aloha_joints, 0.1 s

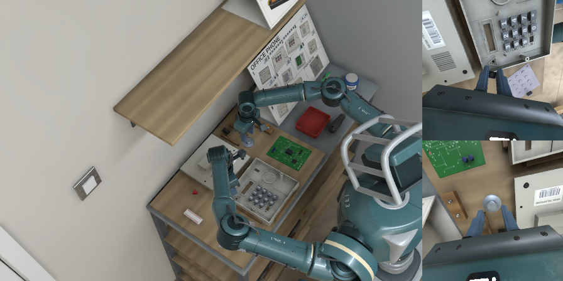R joints 98 15 -110 55 107 -80 37, 601 -129 71, 0 0 -100, 1 100 0, 38. L joints 101 22 -109 75 -66 84 -70, 508 107 86, -19 -5 -98, -87 47 15, 17. Torso joints 368. Base. Camera -26 770 1639, 38 -42 -82, -81 -59 -8
[1.770, 0.384, -1.908, 1.301, -1.145, 1.465, -1.221, 0.15, 1.705, 0.263, -1.921, 0.955, 1.864, -1.395, 0.649, 0.34, 0.368, 0.000, 0.000, 0.000]

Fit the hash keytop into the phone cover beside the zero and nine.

[1.736, 0.372, -1.873, 1.311, -1.085, 1.560, -1.454, 0.11, 1.704, 0.263, -1.921, 0.953, 1.864, -1.396, 0.648, 0.34, 0.367, 0.000, 0.000, 0.000]
